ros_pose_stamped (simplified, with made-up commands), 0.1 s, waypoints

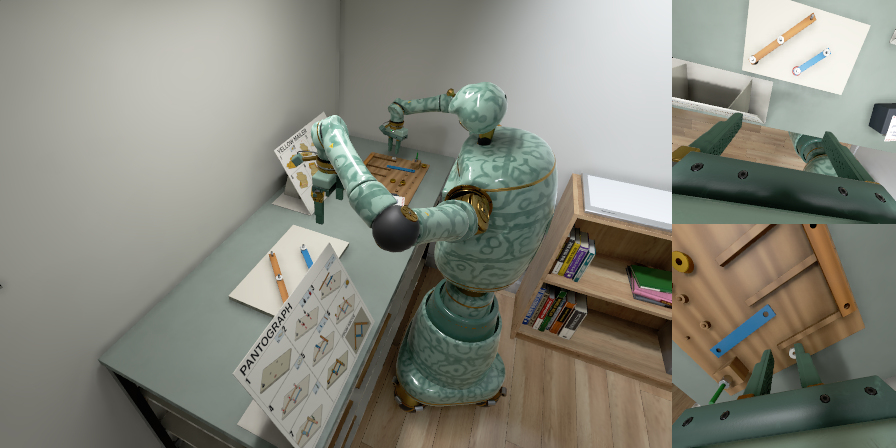R 503 -544 77, -1 0 -100, 95 -32 -1, 30. L 417 342 345, 1 0 -100, 0 -100 0, 110. Base. Camera 63 1068 937, 33 -71 -63, -90 -43 1
right_pose: {position: {x: 0.5035, y: -0.5445, z: 0.0766}, orientation: {x: -0.812, y: -0.584, z: 0.002, w: 0.002}}
right_gripper: {position: 0.0296}
left_pose: {position: {x: 0.4168, y: 0.3425, z: 0.3450}, orientation: {x: -1.000, y: 0.000, z: -0.003, w: 0.000}}
left_gripper: {position: 0.1100}
base: {forward: 0.0000, left: 0.0000, turn_left: 0.000}

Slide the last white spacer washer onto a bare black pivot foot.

right_pose: {position: {x: 0.5051, y: -0.5751, z: 0.0524}, orientation: {x: -0.797, y: -0.604, z: 0.000, w: 0.002}}
left_pose: {position: {x: 0.4170, y: 0.3429, z: 0.3444}, orientation: {x: -1.000, y: 0.000, z: -0.001, w: 0.000}}
base: {forward: 0.0000, left: 0.0002, turn_left: 0.000}
